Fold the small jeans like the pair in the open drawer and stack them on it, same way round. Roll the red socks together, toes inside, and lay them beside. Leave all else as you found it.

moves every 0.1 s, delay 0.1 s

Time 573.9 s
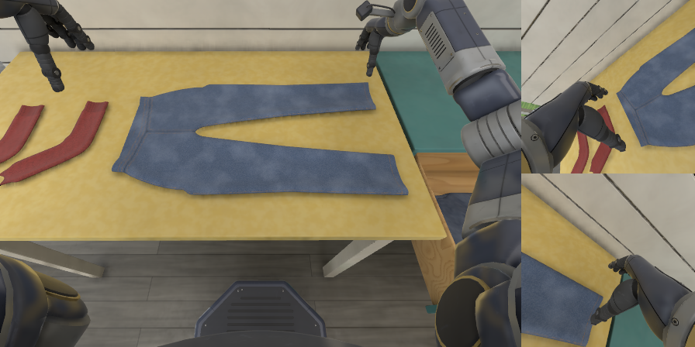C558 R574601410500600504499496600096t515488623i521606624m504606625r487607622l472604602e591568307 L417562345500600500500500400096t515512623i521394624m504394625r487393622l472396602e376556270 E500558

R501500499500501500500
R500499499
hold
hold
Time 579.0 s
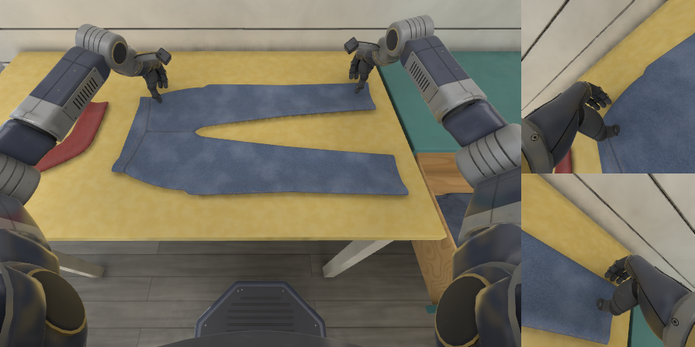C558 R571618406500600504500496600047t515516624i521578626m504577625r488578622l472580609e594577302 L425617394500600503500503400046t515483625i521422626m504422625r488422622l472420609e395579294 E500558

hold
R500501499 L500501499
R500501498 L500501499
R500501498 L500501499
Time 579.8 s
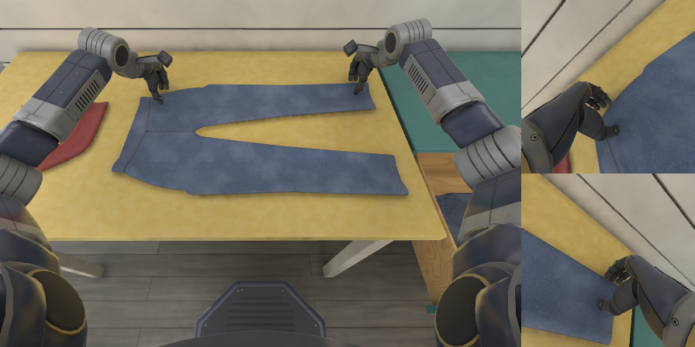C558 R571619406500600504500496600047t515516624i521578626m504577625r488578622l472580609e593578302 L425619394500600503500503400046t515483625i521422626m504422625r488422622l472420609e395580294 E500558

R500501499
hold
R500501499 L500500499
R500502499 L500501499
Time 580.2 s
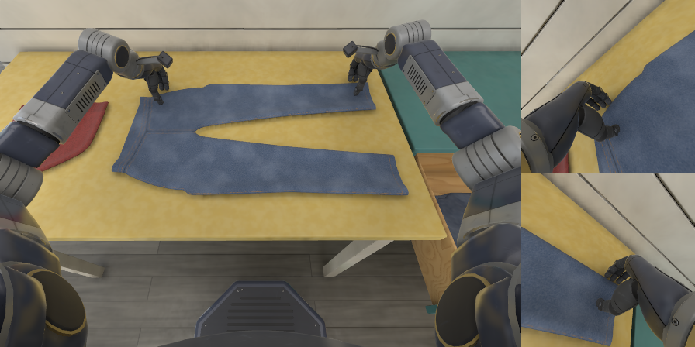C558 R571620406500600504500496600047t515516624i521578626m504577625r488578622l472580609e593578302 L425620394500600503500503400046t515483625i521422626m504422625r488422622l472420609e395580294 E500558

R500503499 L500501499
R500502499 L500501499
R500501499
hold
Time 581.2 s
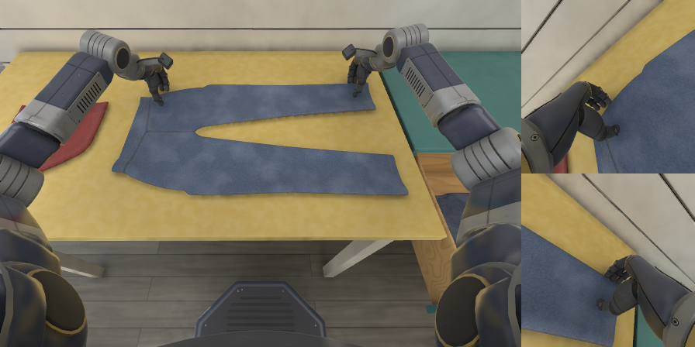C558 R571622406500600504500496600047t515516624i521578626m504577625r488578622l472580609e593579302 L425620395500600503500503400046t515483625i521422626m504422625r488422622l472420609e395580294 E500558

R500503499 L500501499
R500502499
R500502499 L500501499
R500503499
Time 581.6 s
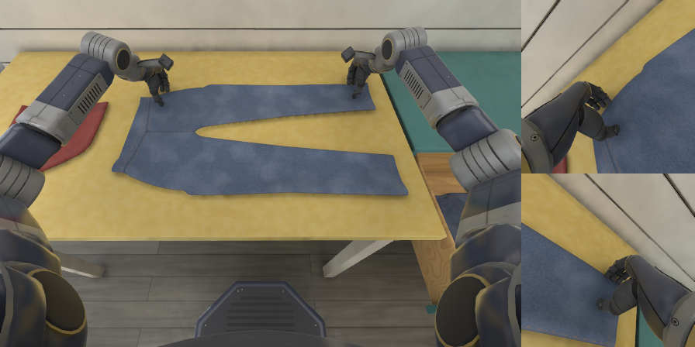C558 R571623406500600504500496600047t515516624i521578626m504577625r488578622l472580609e593580302 L425621395500600503500503400046t515483625i521422626m504422625r488422622l472420609e395581294 E500558

Rt500501500 L501501499
R500503499
L500501499
L500501499
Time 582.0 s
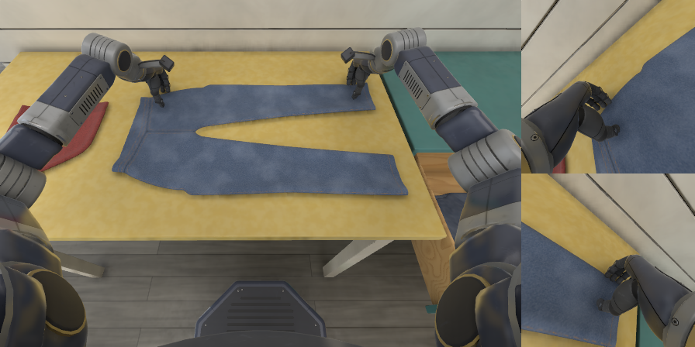C558 R571624406500600504500496600047t515516624i521578626m504577625r488578622l472580609e593580303 L425622395500600503500503400046t515483625i521422626m504422625r488422622l472420609e396581294 E500558

L500501499
L501501500
L500501500
Rt501502500 L500501499
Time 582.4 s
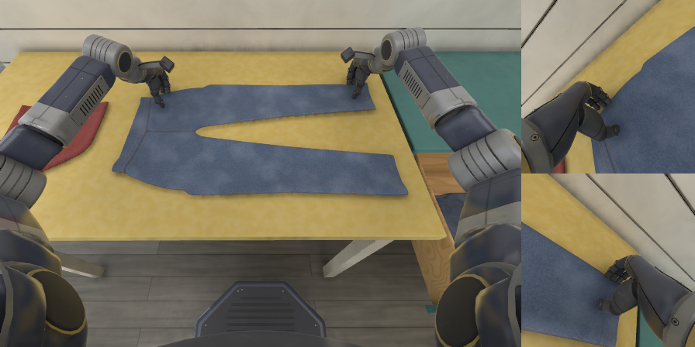C558 R571624406500600504500496600047t515516624i521578626m504577625r488578622l472580609e592580303 L425622395500600503500503400046t515483625i521422626m504422625r488422622l472420609e396581294 E500558

L500501499
hold
L501501500
L501501499
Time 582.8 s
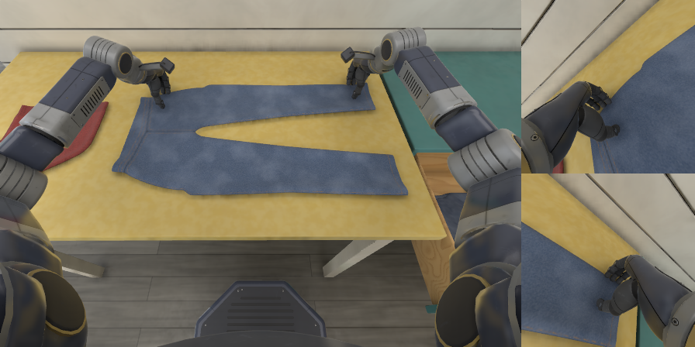C558 R571624406500600504500496600047t515516624i521578626m504577625r488578622l472580609e592580303 L425623395500600503500503400046t515483625i521422626m504422625r488422622l472420609e396582294 E500558

L500501499
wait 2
Rt501503500
L500501500
Lt500501500
L501502499
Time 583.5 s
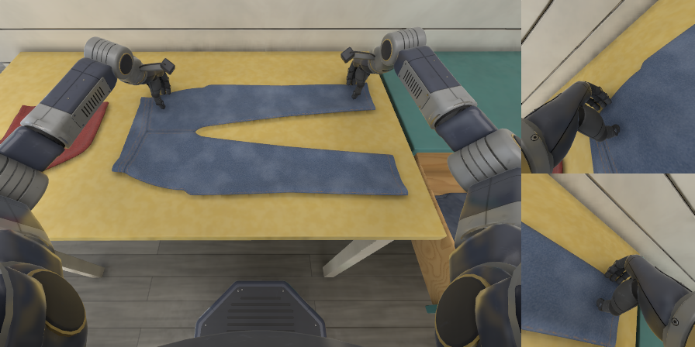C558 R571624406500600504500496600046t515516624i521578626m504577625r488578622l472580609e592580303 L425624395500600503500503400046t515484625i521422626m504422625r488422622l472420609e396582294 E500558

hold
R500504499 L500502499
Rt501502500i500499500r500496500l500497500 L500503499i500501500r500504500l500503500
R500503499t501512498i500493499m500497499r500493500l500494500 Lt501489498i500507499m500503499r500507500l500506500
R500503498t502524495i500487498m500493499l500494500 Lt502476495i500513498m500506499
Rt503537488i500480495m500489497r500496500l500496500 L500503498t504462488i500520495m500511497l500504500
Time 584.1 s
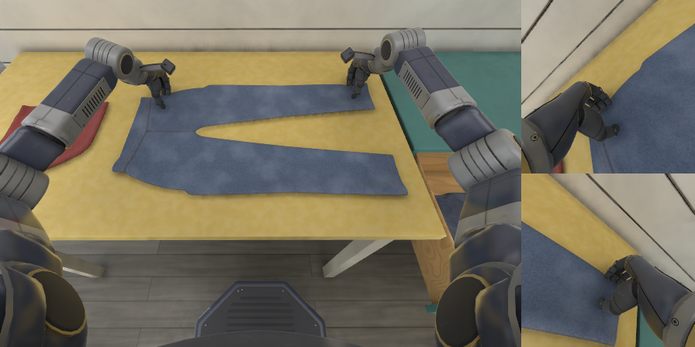C558 R571624406500600504500496600038t515522624i521573625m504576625r488573622l472576609e592580303 L425624395500600503500503400040t515480624i521427625m504424625r488427622l472424609e396582294 E500558

R501502498t504537485i500479494m500487497r500496500l500495500 Lt504461484i500521494m500513497r500504500l500504500
R501501497t502521491m500490498r500494500l500493500 Lt502477490m500511498r500506500l500507500
R501501497t500506499i500491498m500494500r500493500l500492500 L500500497t500494499i500510498r500508500l500508500
R500502497t499499502i499493499m500497501r500493500l500493500 L500501497t499499501i499508499m500503501r500507500l500507500
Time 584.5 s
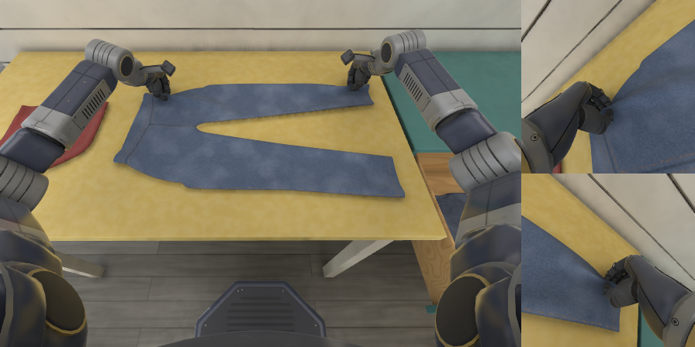C558 R571624406500600504500496600000t517548617i521562623m504563623r488566622l472567609e593581302 L425624394500600504500504400000t518451617i521437624m504437623r488434622l472432609e396583293 E500558

Rt499496503i499495500m500499501r500495500l500495500 L500502498t499503503i499507499r500506500l501505500
R500503497t499494503i500496500m500499501r500495500l500496500 L500503498t498506503i500505499r500505500l501504500
Rt499493503i500497500 L500503497t498506503l500504500
R500504497t499494503i500498500r500497500l500498500 Lt499507503i500502500m500500501r500503500
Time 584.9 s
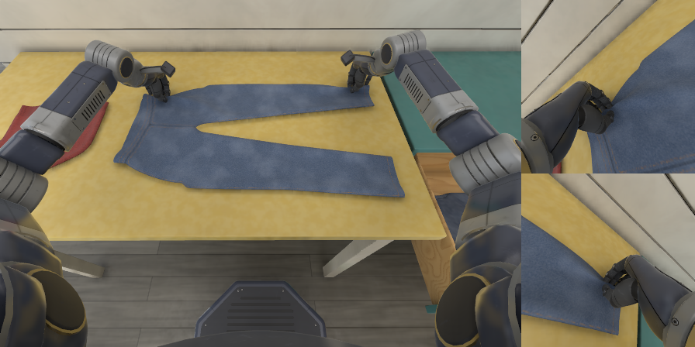C558 R571624405500600505500495600002t517544620i521560624m504562624r488560622l472562609e593581302 L425624394500600504500504400001t517455620i521440624m504438623r488440622l473438609e396583293 E500558

Rt499498502i500498500l501498500 L500503497t499503502i500503500m500500501
R500505497t500507497i500493498m500497499r500498500 Lt500493498i499508498m500503500
R500505497t502518492i500488496m500494498l500498500 L500504497t502481491i499514495m500507498r500502500l500501500
R501504497t504527485i499482493m500491497r500498500 Lt503473485i499519492m500510496l500502500
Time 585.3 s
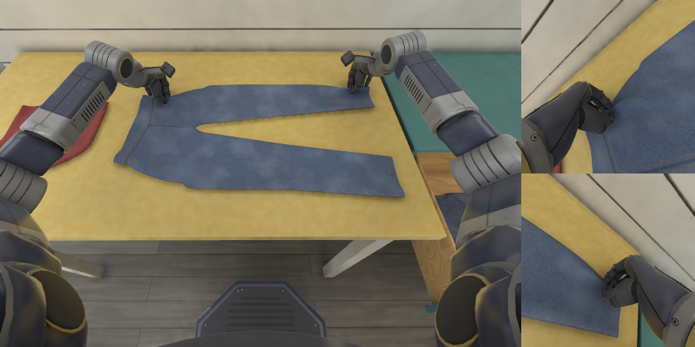C558 R571624405500600505500495600000t516544620i521559624m504560624r488558622l473559609e594581301 L425624393500600504500504400000t516455620i521441624m504441624r488442622l472440609e395583293 E500558

R501504496t504527485i499481492m500491497 L499503497t504473484i499520491r500502500
Rt504527484i499480491m500491497l500499500 Lt504472483i499521491m500509496r500502500l500502500
R500505497t504527483i498478490m501490496r500498500l500498500 L499504497t505472483i500523491r500502500l500502500
R500505497t503527483 Lt506472483m501509497r500502499
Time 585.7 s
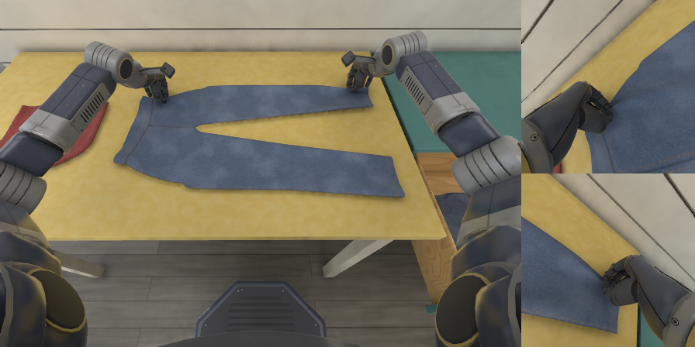C558 R571624405500600505500495600000t518548620i527558624m504555623r488556622l472558609e594581301 L425624393500600504500504400000t514454620i517440625m503443623r488444622l472442609e395584292 E500558

R500504497i493479491m501492497r500498500l500498500 L499504497t506471482i502524490r500502499l500502500
Rt502527483 Li498525489m501509497r500503500l500502500
Rt503527483i495477490r500498500l500498500 L501504498t503471482
Ri500475489 Ll501502500
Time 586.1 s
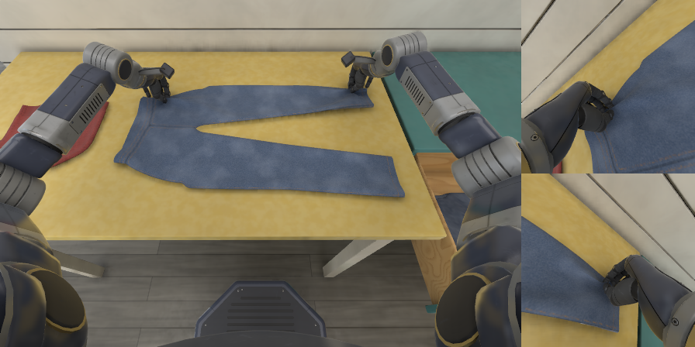C558 R571624404500600505499495600000t516548619i519560625m504555623r488554622l472556609e594582301 L425624393500600504500504400000t516452620i521440625m504446623r488447622l472445609e395584292 E500558

Rm501492497 Li499526489m501508496
R501505498t504527483i499475489 L499503499m501509496r500501500
Lr500502500l500501500
Rm500491496 Lt505470481i499527488
Rt503528483i497475489r500499500
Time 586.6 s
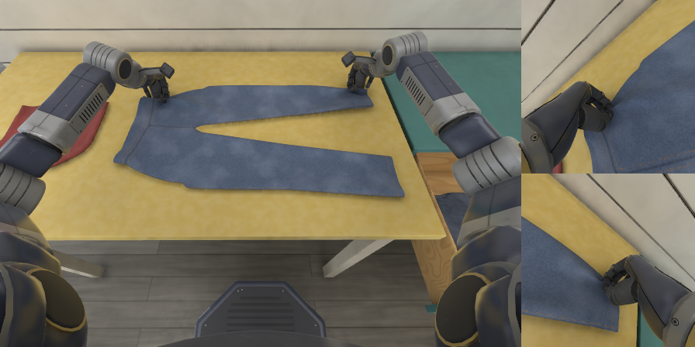C558 R571624404500600505500495600000t517548620i523559625m505554623r488553622l472555609e595582301 L425624393500600504500504400000t516452620i521441626m503446624r488448622l473446609e395584292 E500558

Lm501509496l500501500
Rl501499500
R501504499t504528482i498474488 Lr500501499
R501502499r500499500 L500502499m501510495
R501500498l500499500 L500500498
R500495498t504529482m500490496 L500497498i498527487
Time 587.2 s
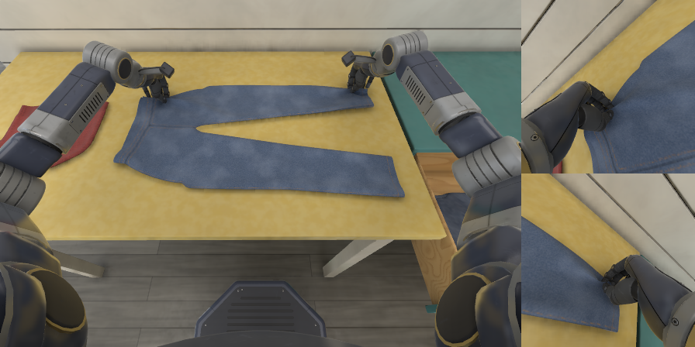C558 R571624404500600505500495600000t517549620i522559626m504554624r488552622l473554609e594581301 L425624392500600504500504400000t516452621i521441626m503447624r488449621l473447609e395583292 E500558

R500490498 L500493498500500500500t505469481l500501500
R499485497i497473488 L501489497501500500500
R499482495501501500500t504529481r500499500l500499500 L501487496m502509496r500501500
R499479493i497472487m502491495 L500486495501500500500t504470480i497528487
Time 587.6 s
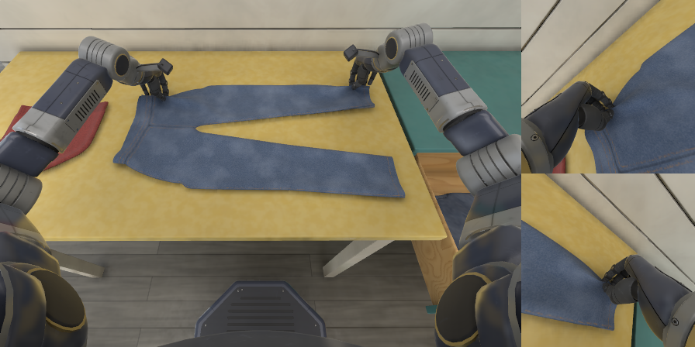C558 R571619403500600504500496600000t517549620i522560626m503553624r488551622l473553609e595580300 L425621391500600504500504400000t517451621i522440626m502447624r488449621l473448609e394583291 E500558

R499478492m502491495l500499500 L501485495
R499478492501500500500i498472487 L501485494501500500500t504469480
R498479491e507492496 L501485493502500500500
R498479487502500501500e509492495 L500485491502500500500
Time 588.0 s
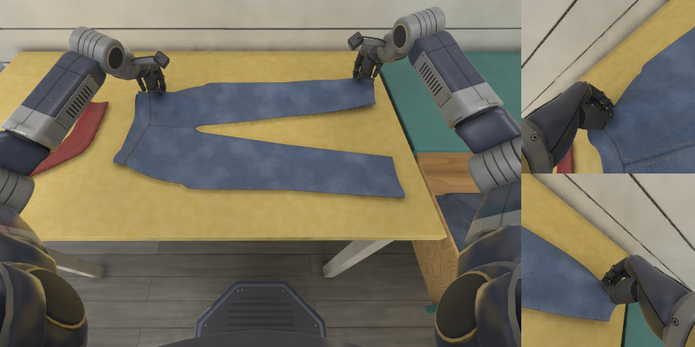C558 R570610400500600506501494600000t517549620i522560626m504553624r488550622l472552609e598578299 L425615389500600506500506400000t517451621i522440626m503447624r488450621l473448609e393581290 E500558

R498478484502500500500 L501485489502500500500
R499478481502500500500t504530481 L501486487503500500500
R499479480503500500500 L501487486503501500500
R499481478503500500500 L500488485503500500500e491497490
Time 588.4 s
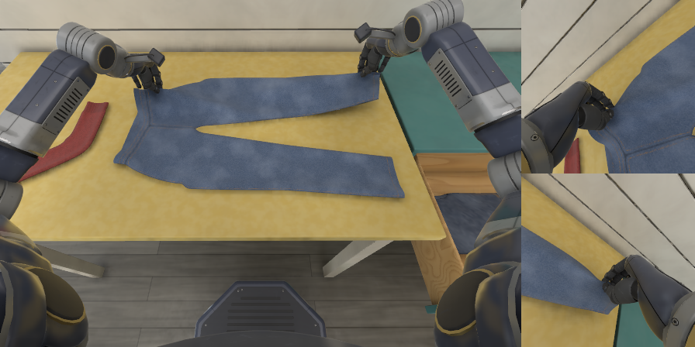C558 R569600392500599510501490599000t517549621i522560626m504553624r488550622l472552609e604576294 L426608384500599510499510401000t517451621i522440626m503447624r488450621l473448609e389581286 E500558

R498484476502500500500 L501490484503500500500e492499490
R498486476502500500500 L501491483503500500500
R498488477502500500500m501490495 L501492483503500500500
R499491476502500500500 L501494482503500500500
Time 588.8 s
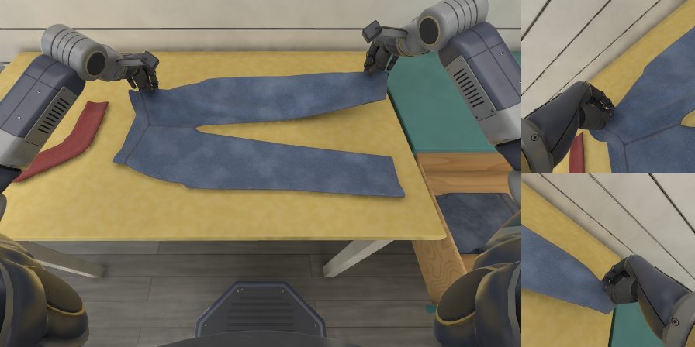C558 R569594383500599513501487599000t517549621i522560626m504553624r488550622l472552609e608576289 L426604378500599515500515401000t517451621i522440626m503447624r488450621l473448609e386581282 E500558

R499492475503500500500e510503484 L501495482504500500500
R499493476r500499500e509501486 L500495483504500500500
R499494478502500501500e507503487 L500496484503500500500
R499496481 L500498487502500500500
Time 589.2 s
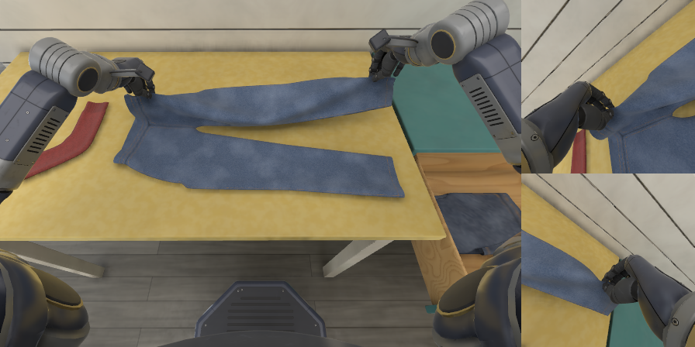C558 R568591373500599517501483598000t517549621i522560626m504553624r488550622l472552609e612578283 L426602372500598520500520402000t517451621i522440626m503447624r488450621l473448609e384584275 E500558

R500497484501500500500 L500498489502500500500
R500498488 L501499491
R500499492 L500499493501500500500
R499499495
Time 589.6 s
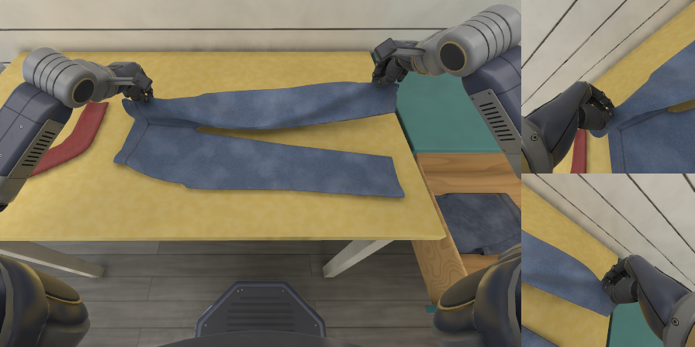C558 R568590368500598519501481598000t517549621i522560626m504553624r488549622l472552609e614580278 L427602368500597523500523403000t517451621i522440626m503447624r488450621l473448609e383586271 E500558

hold
R500499499501500500500
hold
R501500499
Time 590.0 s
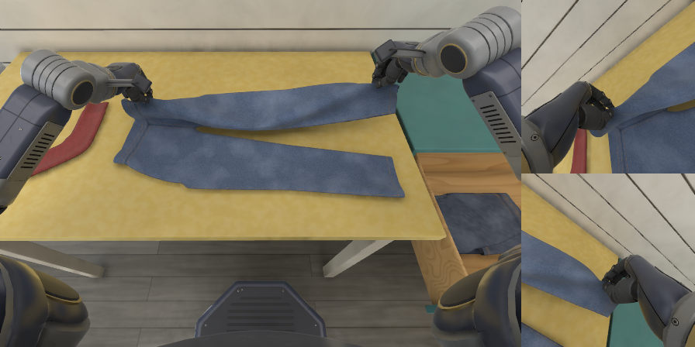C558 R568590367500598519501481598000t517549621i522560626m504553624r488549622l472552609e614580278 L427602367500597523500523403000t517451621i522440626m503447624r488450621l473448609e383587270 E500558

hold
hold
R500499499
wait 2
R501496497501500500500 L500496498501500500500
R502493495502500500500 L499492496503500500500
R504489492504500500500 L498487495504500500500
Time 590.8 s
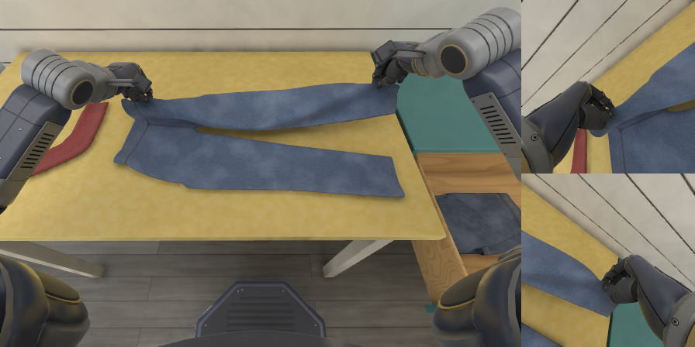C558 R568590367500598520501480598000t517549621i522560626m504553624r488549622l472552609e614580277 L427601367500597524500524403000t517451621i522440626m503447624r488450621l473448609e383587270 E500558

R504487490505499500500 L498483494504500500500e496495496
R504486490505499500500 L498482494505500500500e495493495
R504486491505500500500 L499483494505500500500e497497495
R504488492504500500500 L499486495504500500500
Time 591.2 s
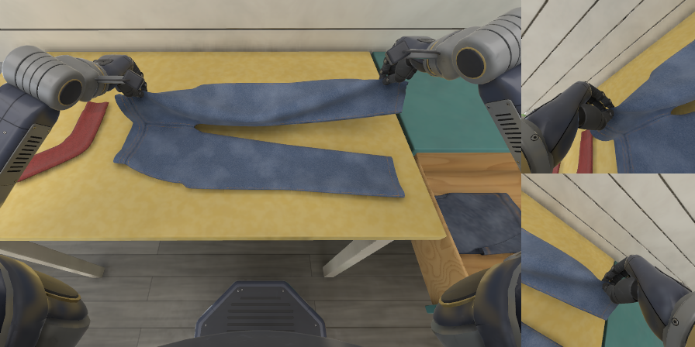C558 R570585364500596526500474596000t517549621i522560626m504553624r488549622l472552609e616581273 L426595365500595530500530405000t517451621i522440626m503447624r488450621l473448609e381585268 E500558

R503492494503500500500 L499490497503500500500
R501496497 L499494498
hold
R500499499
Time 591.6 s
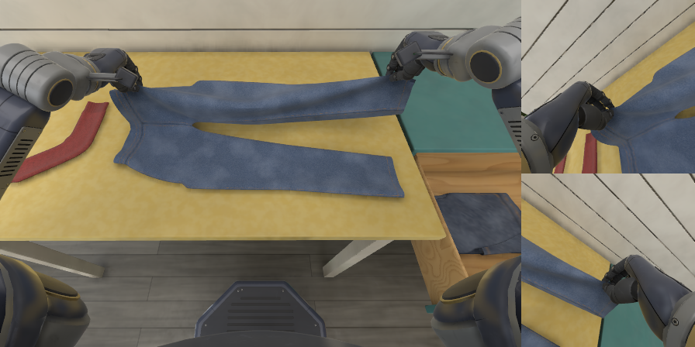C558 R571582362500595531500469595000t517549621i522560626m504553624r488549622l472552609e617581271 L425591364500594534500534406000t517451621i522440626m503447624r488450621l473448609e380585267 E500558

hold
hold
hold
hold
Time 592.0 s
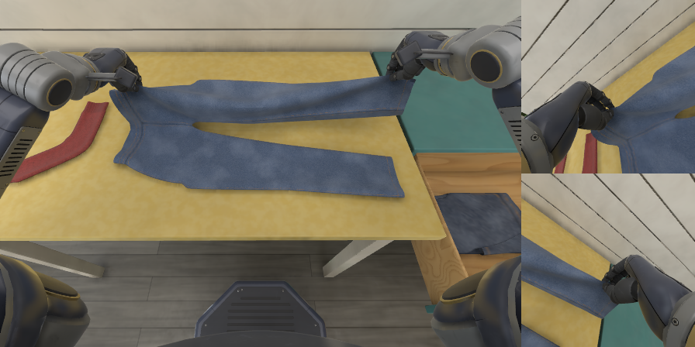C558 R571582362500595530500470595000t517549621i522560626m504553624r488549622l472552609e617581271 L425591364500594534500534406000t517451621i522440626m503447624r488450621l473448609e380585266 E500558

hold
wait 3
R500499500 L500499501 B499500500
R500499502 L500499502 B497500500
R500499504 L500499504 B495500500
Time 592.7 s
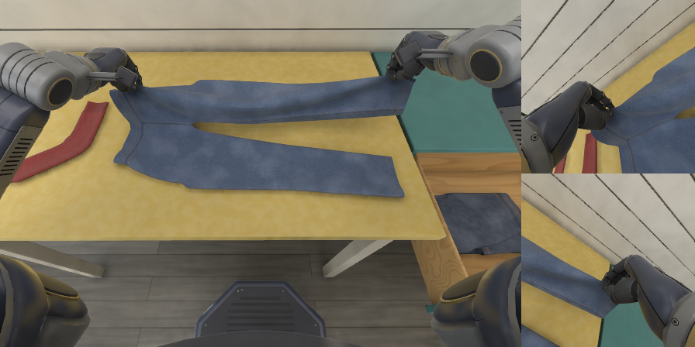C558 R571582362500595530500470595000t517549621i522560626m504553624r488549622l472552609e617581271 L425591365500594534500534406000t517451621i522440626m503447624r488450621l473448609e380585267 E500558

R500498505 L500498505 B493500500
R500499507 L499499507 B492500500
R500499509 L499499509 B490500500
R500499511e499495507 L500499511 B488500500
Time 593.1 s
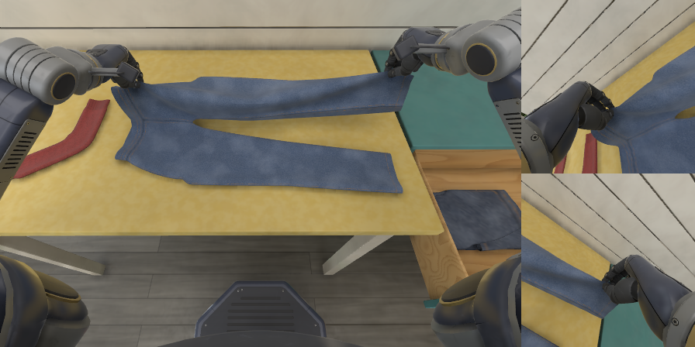C558 R571582365500595530500470595000t517549621i522560626m504553624r488549622l472552609e616580274 L425591368500594534500534406000t517451621i522440626m503447624r488450621l473448609e381585269 E500558

R501499512 L500499511 B487500500
R500499512 L500498512 B486500500
R500499513 L500499514 B485500500
R500499514 L500499514 B485500500
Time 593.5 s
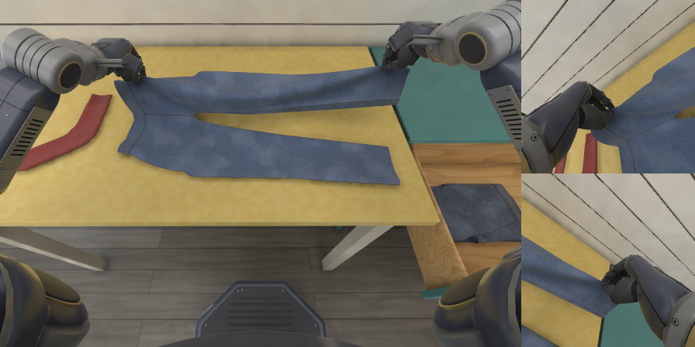C558 R571582372500595530500470595000t517549621i522560626m504553624r488549622l472552609e615578278 L425591375500594534500534406000t517451621i522440626m503447624r488450621l473448609e383583274 E500558

R500499514 L499499514e503494511 B485500501
R500499515 L499499515e503493511 B484500501
R500499514 L500499515 B484500500
R500499513 L500499513 B485500500
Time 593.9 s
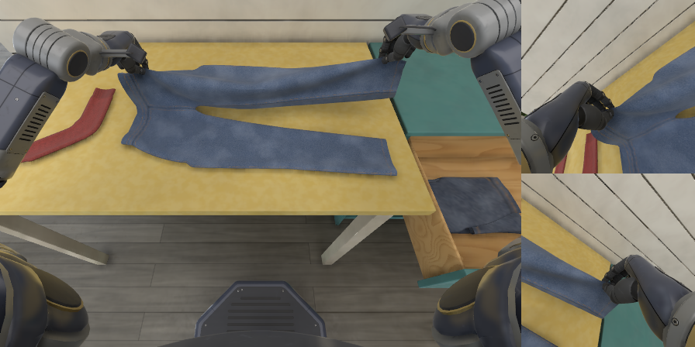C558 R571582378500595530500470595000t517549621i522560626m504553624r488549622l472552609e613577282 L425591381500594534500534406000t517451621i522440626m503447624r488450621l473448609e384581278 E500558

R500499513501500500500 L500499513 B485500500
R500499513 L500499513 B486500500
R501499511 L500498511 B487500500
R500499510 L500498509 B489500500
